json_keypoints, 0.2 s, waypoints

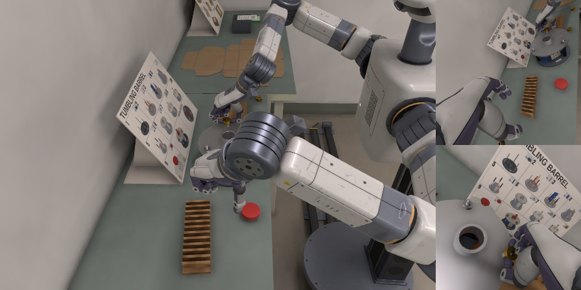R 547 -46 115, 0 0 -100, 100 -3 0, 12, tips 14 28 106, 17 65 108, 7 44 69, -10 40 61, -21 39 55. L 511 419 285, -1 0 -100, -70 71 0, 63, tips 15 -8 124, 23 -86 126, 6 -85 126, -10 -41 66, -22 -39 59. Base. Camera 455 856 771, 11 -77 -63, -99 -10 -5
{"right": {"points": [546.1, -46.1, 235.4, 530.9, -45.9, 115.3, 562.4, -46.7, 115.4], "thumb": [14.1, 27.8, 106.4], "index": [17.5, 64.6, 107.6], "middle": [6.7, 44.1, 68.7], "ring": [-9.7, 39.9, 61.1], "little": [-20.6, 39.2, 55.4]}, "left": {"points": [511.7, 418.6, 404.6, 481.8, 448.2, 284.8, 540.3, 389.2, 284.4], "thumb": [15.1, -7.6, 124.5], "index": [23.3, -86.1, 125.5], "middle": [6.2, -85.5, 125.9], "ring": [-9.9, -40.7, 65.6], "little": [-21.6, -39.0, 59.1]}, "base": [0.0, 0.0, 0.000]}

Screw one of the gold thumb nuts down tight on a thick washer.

{"right": {"points": [545.5, -48.2, 235.4, 536.2, -46.3, 115.3, 555.7, -50.6, 115.4], "thumb": [19.6, 48.7, 96.3], "index": [21.9, 43.5, 96.5], "middle": [6.7, 44.1, 65.7], "ring": [-9.7, 39.9, 58.1], "little": [-20.6, 39.2, 53.4]}, "left": {"points": [511.5, 417.7, 405.0, 481.5, 447.4, 285.2, 540.1, 388.3, 284.8], "thumb": [15.2, -7.1, 124.4], "index": [23.3, -86.4, 125.6], "middle": [6.2, -85.6, 125.9], "ring": [-10.0, -40.8, 65.5], "little": [-21.4, -39.0, 59.1]}, "base": [0.1, -0.1, 0.000]}
